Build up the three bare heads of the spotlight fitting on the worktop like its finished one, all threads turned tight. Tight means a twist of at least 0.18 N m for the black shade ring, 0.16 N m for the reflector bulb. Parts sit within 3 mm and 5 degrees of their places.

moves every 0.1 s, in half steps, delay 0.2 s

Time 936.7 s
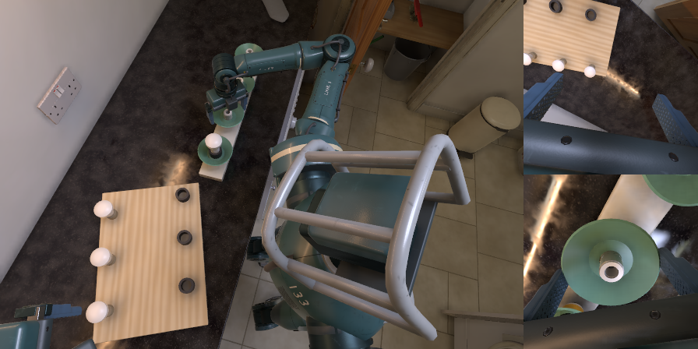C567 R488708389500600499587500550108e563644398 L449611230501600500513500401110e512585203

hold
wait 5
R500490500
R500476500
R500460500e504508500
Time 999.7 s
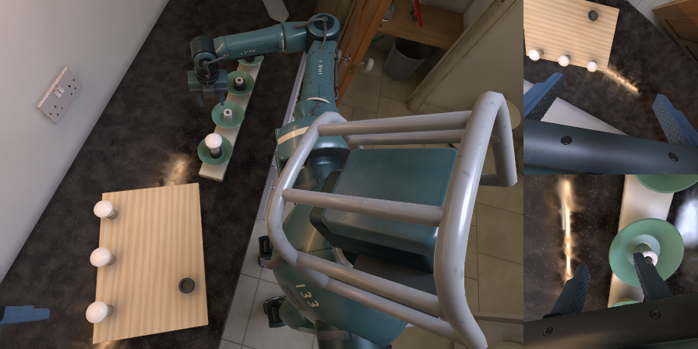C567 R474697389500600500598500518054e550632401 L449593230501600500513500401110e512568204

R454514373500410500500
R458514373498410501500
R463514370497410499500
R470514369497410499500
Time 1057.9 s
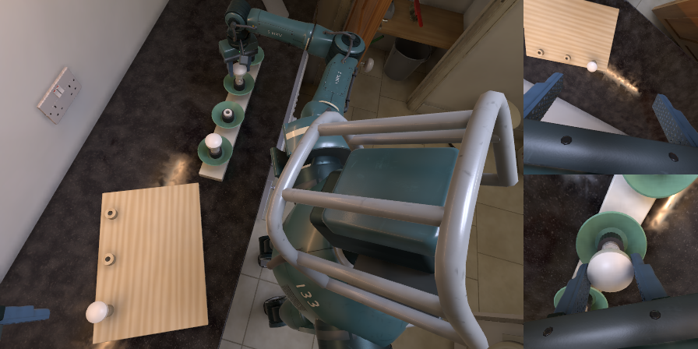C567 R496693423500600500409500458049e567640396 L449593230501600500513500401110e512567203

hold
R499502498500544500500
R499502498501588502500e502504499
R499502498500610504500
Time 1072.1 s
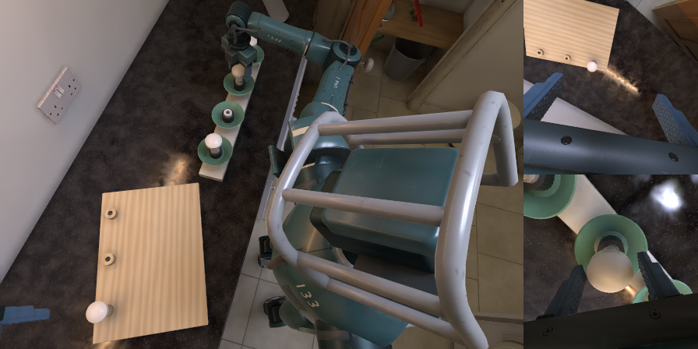C567 R496695423500600500572500431064e566647396 L449593230501600500513500401110e512567203

R489432479500482500500e493460508
R473426455500462500500e494438510
R459456424502434499500e487446509
R446492400499414498500e472480511
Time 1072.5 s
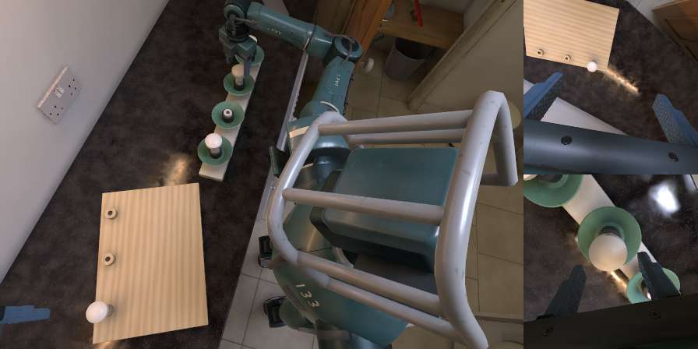C567 R495686421499600500576500435064e566643397 L449593230501600500513500401110e512567203

R442510388499404498500e464496513
R442514388500402500500e453498514
R443514390500404500500e442494515
R442512388500404500500e428494514
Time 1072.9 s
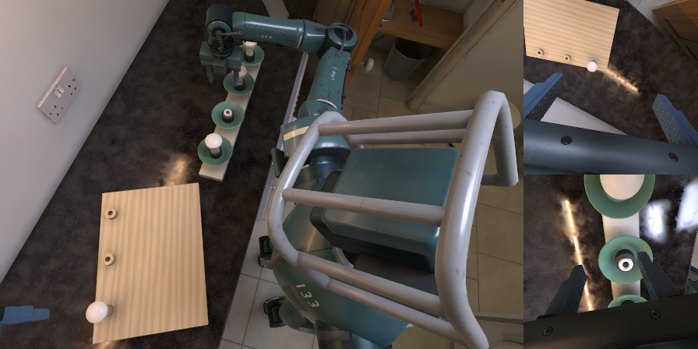C567 R484682399499600501600501496064e560636399 L449593230501600500513500401110e512567203

R441510384500404500500e418496513
R441510384500402500500e406496508
R443512387501404502500
R444512385501404502500
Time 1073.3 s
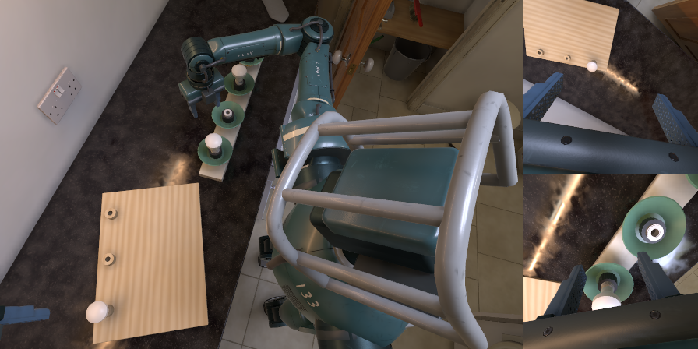C567 R472684375498600501578501562064e545635402 L449593230501600500513500401110e512567203

R445512382503404501500
R443510383503404501500
R443510383503404501500
R446510384503404501500e379498450
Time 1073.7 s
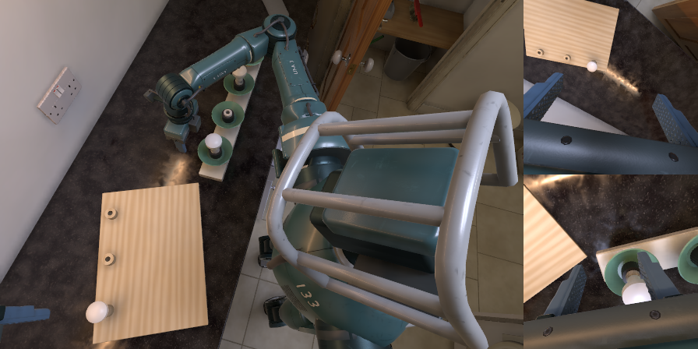C567 R461686351497600501518499598064e522634401 L449593230501600500513500401110e512567203

R447512381503402501500e382496439
R448512383503404501500e389498430
R448512383504404500500e400498416
R448510383504402500500
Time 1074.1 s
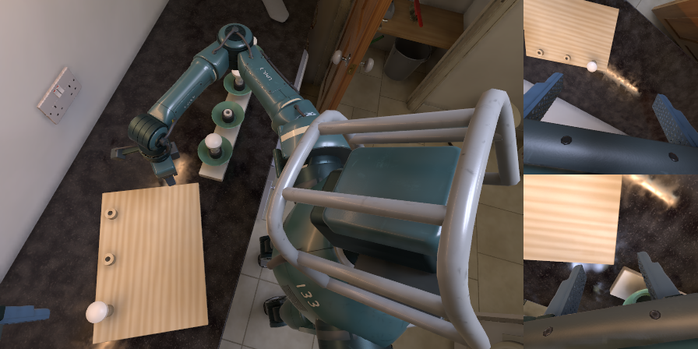C567 R450688329496600501457497590064e496634390 L449593230501600500513500401110e513567203

R448510383504402503500
R450510384504404503500
R450510384505404502500
R449512382505402502500
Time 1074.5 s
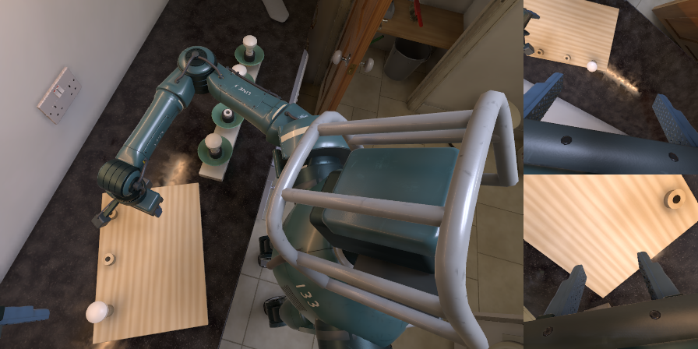C567 R439691305495600501408495539064e475634371 L449593230501600500513500401110e513567203

R450512384505404502500
R450512384505404502500
R451510385507404501500
R451512385507402501500
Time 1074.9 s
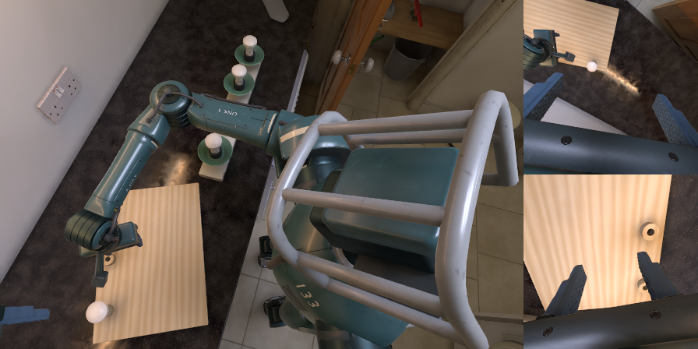C567 R427693276494600501408495461064e463635347 L449593230501600500513500401110e513567203

R453512389507406501500
R457512396505412502500
R468510420504432500500
R478506446503454501500
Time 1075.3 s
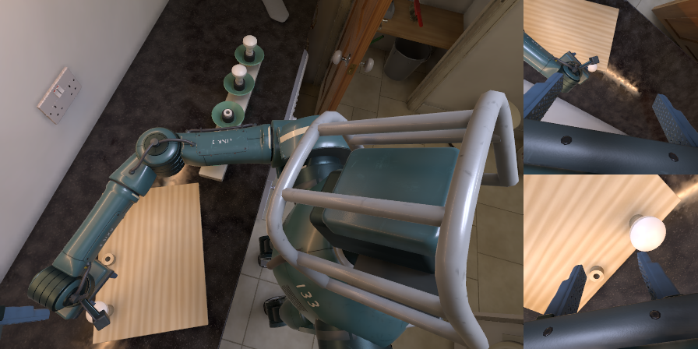C567 R417695252493600502454499411064e460637319 L449593230501600500513500401110e513567203

R487502475501476502500
hold
hold
hold
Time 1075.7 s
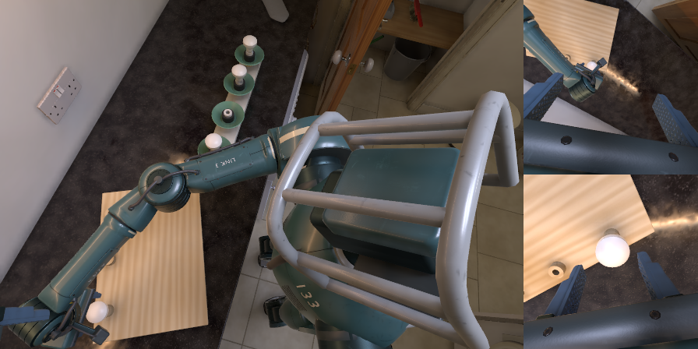C567 R413696242492600502483500401064e464638300 L449593230501600500513500401110e513567203

R497522499
R494542497
R496550497
R497546499
